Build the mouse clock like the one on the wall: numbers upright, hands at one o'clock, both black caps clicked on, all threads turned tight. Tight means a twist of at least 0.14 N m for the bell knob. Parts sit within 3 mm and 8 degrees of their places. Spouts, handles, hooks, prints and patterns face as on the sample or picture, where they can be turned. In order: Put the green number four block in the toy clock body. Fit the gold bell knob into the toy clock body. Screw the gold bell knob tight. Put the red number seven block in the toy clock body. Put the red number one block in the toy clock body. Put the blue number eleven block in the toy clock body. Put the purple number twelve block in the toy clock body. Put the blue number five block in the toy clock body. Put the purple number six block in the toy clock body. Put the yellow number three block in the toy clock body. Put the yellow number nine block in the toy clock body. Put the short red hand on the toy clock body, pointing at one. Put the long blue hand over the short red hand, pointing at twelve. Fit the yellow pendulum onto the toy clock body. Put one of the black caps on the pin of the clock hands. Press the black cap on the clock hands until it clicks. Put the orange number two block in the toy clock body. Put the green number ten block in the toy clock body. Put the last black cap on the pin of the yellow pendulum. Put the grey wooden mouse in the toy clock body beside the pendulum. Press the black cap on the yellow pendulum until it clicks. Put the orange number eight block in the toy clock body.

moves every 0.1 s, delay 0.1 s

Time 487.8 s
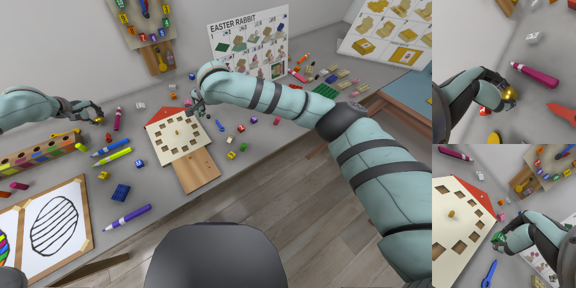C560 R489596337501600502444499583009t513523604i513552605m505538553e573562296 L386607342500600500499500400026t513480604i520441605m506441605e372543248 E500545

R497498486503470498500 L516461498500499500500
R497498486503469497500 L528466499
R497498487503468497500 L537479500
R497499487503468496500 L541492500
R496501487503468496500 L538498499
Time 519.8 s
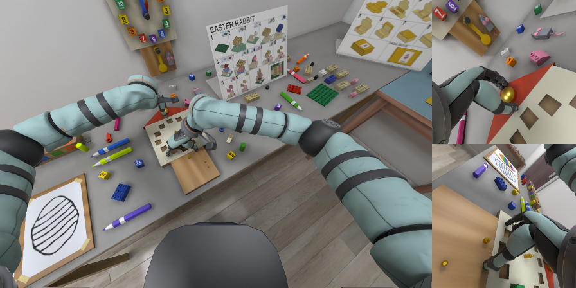C560 R473612305499600500402499482061t513489602i513588604m505537562e566573294 L450611353504600503549501413042t513488605i520434606m506433605e401565284 E500545

L500500500500457501500t500495500i500505500m500505500
L500500499499464501500t500495500i500505500m500505500e529497518
L500499499499478501500t500495500i500506500m500505500
L500498500500493501500t500495500i500506500m500505500
L500499500500511500500t500495500i500506500m500505500
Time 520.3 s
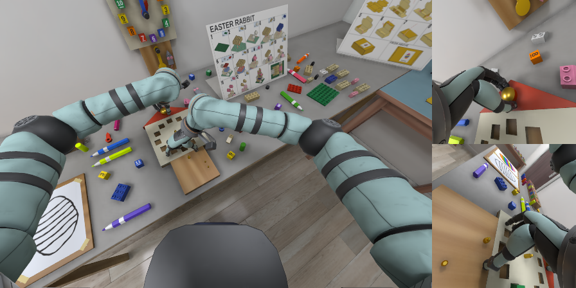C560 R473612305499600500402499482061t513489602i513588604m505537562e566573294 L450610353501600505586501449030t513483605i520441606m505440605e412564291 E500545

L500499499499527500500t500501500i500506500m500505500
L500499500500539500500t500497499i500503499m500501499
L501500500500546500500t500492498i500504498m500502498
L501500499500549500500t500486497i499506498m500504498
L502499499500550499500i499507498
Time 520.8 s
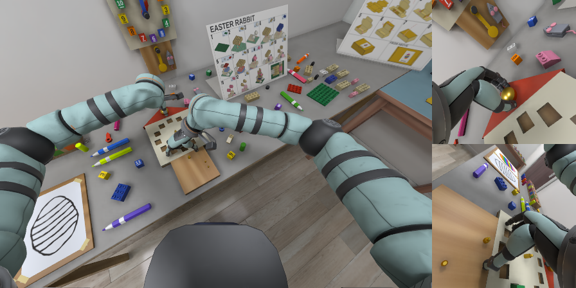C560 R473612305499600500402499482061t513489602i513588604m505537562e566573294 L450611353503600502531501405027t513481604i520442605m505442605e398565282 E500545

L502499499500550499500m500505499
L501499499500550499500t502489498
L501499499500549499500
L501499499500549499500m500507498
Rt502507501 L501499499500549500500
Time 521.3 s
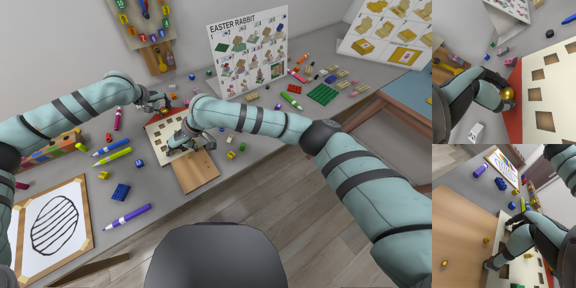C560 R473612305499600500402499482061t513489602i513588604m505537562e566573294 L450611353504600498442501419026t511480604i520442605m506441605e391562276 E500545

Ri500486503 L502499499500550500500
L502499499500550500500
L502498498500550499500
L501498498500550500500
L501498498500549500500t502490498i499505499m500504499
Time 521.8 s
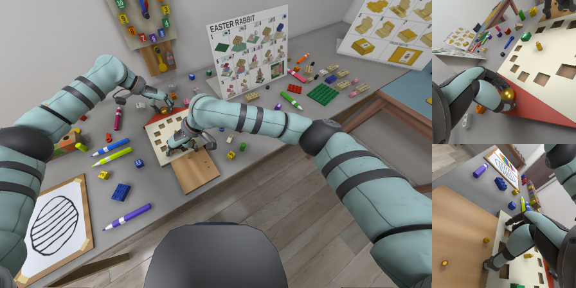C560 R473612305499600500402499482061t513489602i513588604m505537562e566573294 L450611352502600496400502499026t512481605i520443605m506442605e406565287 E500545

Rt502507502 L501498498500544501500t501496500i500502500m500501500
L501498498500537501500t499500500i500499500m500499500
L501498498500523501500t500501500i500498500m500498500
Li500498500m500497500
Lt500501500i500497500m500497500
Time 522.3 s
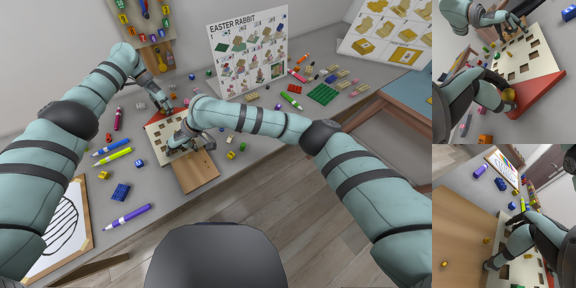C560 R473612305499600500402499482061t513489602i512587604m505537562e566573294 L450610352500600496413502550031t512485605i520442605m506440605e426560297 E500545

Lt500503499i500494500m500495500
Lt500505499i500493500m500494500
Rt503507501
Lt500501500i500497500
Rt503506501
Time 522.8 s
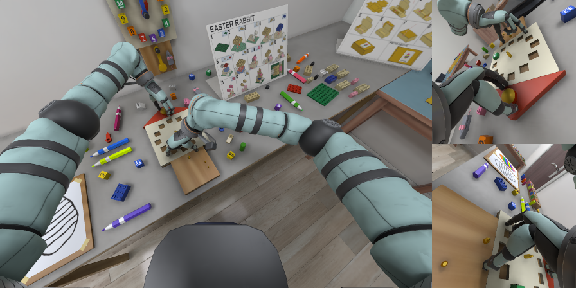C560 R473612305499600500402499482061t513489602i513588604m505537562e566573294 L450610352499600496413501550043t512489604i520434605m506433605e426560297 E500545

Ri501486503
hold
L500499498500493500500
L500499499500478501500
L500500499500464500500
L500500499500454499500
L500499500500448499500
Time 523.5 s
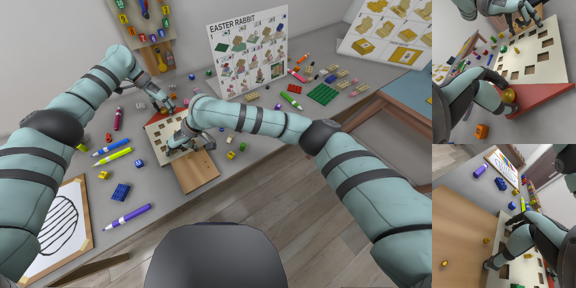C560 R473612305499600500402499482061t513489602i513588604m505537562e566573294 L450611352500600496401500513042t512488604i520434605m506433605e407565288 E500545

L500499501500446499500
L500499501501446499500
L501499500501446500500
L501499500500447499500
Rt503505501 L501499500501447499500
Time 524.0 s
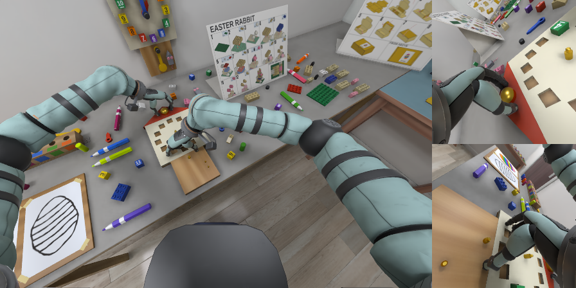C560 R473612305499600500402499482061t513489602i513588604m505537562e566573294 L450611353502600497436500423042t512488604i520434605m506433605e391562277 E500545

L500499500501450499500
L500498501501456499500
L500498501501467500500
L500499501500484501500
hold
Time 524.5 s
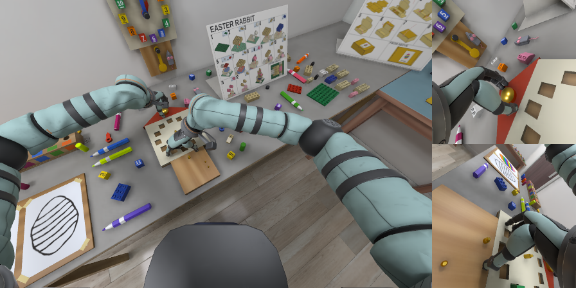C560 R473612305499600500402499482061t513489602i513587604m505537562e566573294 L450610353505600502508502400042t512488604i520434605m506433605e394563279 E500545

hold
L500499500500500500500t500494500i500505500m500505500
hold
Li500505500m500505500
Lt500496500i500505500m500505500
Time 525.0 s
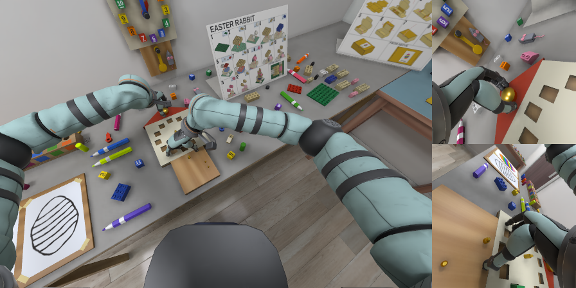C560 R473612305499600500402499482061t513489602i513587604m505537562e566573294 L450610353504600502509501400033t512483604i520438605m506438605e394563279 E500545

Lt500496500i500505500m500505500
Lt500501500i500505500m500505500
Lt500499500i500501500m500501500
Lt501494499i500502499m500502499
Ri501486503 Lt501488498i499504499m500504498
Lt501486497i499506499m499506498
L501499499500507500500i499506499
L501499499500523500500t501487497i499507498m500507498
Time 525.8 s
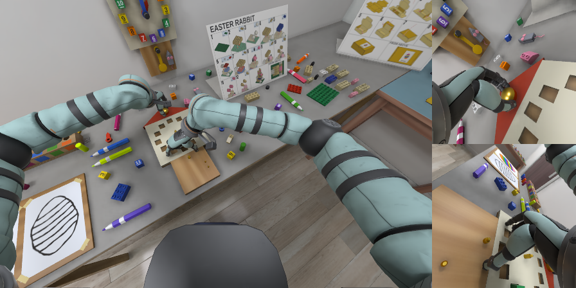C560 R473612305499600500402499482061t513489602i513587604m505537562e566573294 L450610353504600502507501400027t513481604i520442605m505441605e393562279 E500545

L501500499499539500500t500491499i500505499m500506499
L501500499499548500500t501491498m500506498
Rt503506501 L501499499500553499500t501490498i500506499m500507498
L501499499500554499500t501489497i499507498
L501499499500554499500t501488497m500508497
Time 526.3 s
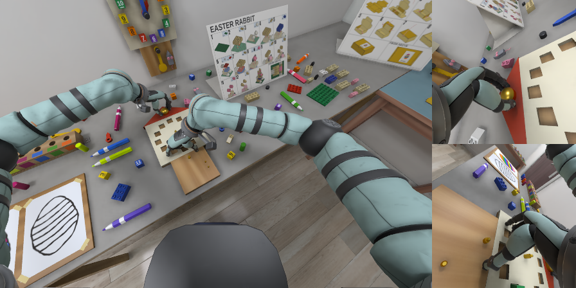C560 R473612305499600500402499482061t513489602i513587604m505537562e566573294 L450611353503600497433500426026t513480604i520442605m505441605e392562278 E500545

L502499499500553499500m500507498
L502499498501550500500t498488497
L502498497501546500500t496487497
L502498497500541500500
L501498497500535501500t491488497
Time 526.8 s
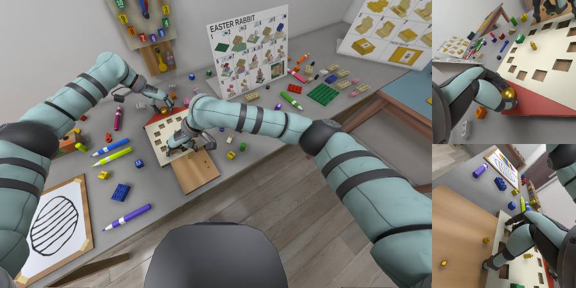C560 R473612305499600500402499482061t514489602i513587604m505537562e566573294 L450610352502600496400502507024t519480604i519443605m504444605e410563290 E500545

L501498497500530502500
L500498498500525502500t487489497i500505499
L500498499500518501500
L501498499500509501500
hold
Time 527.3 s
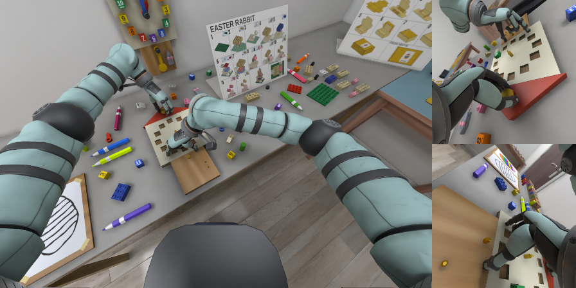C560 R473612305499600500402499482061t513489602i513587604m505537562e566573294 L450611352500600496413502548021t522478604i520445605m504444605e425560297 E500545

hold
hold
L501499499500500500500
hold
hold
